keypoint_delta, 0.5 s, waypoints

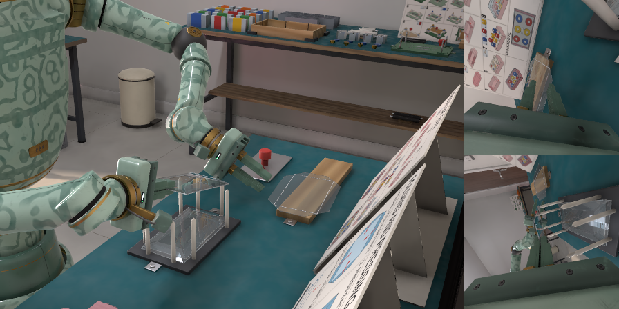R -106 440 846, 44 30 84, -14 95 -27, 1. L 75 530 1055, 81 48 -34, -45 87 18, 24. Base. Camera 583, 1 41 91, 100 -2 0

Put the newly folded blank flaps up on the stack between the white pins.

R501566502499506498500497500 L516526494500501500500501500 B500500500
